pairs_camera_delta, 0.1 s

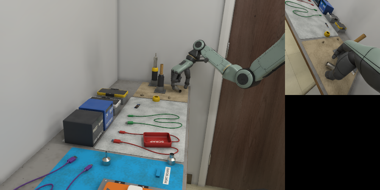R 223 -51 1382, -4 94 34, -95 8 -31, 38, tips 20 16 149, 20 94 150, 7 52 89, -13 49 80. Camera 461, 4 -94 -35

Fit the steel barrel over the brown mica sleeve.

position x=+0 y=+6 z=+3 rotation rx=+0.1 ry=+0.0 rz=+0.1 grip=-13 thumb thumb_x=+0 thumb_y=+10 thumb_z=+0 index index_x=+1 index_y=-11 index_z=+0 middle middle_x=+0 middle_y=+0 middle_z=+0 ring ring_x=+0 ring_y=+0 ring_z=-1
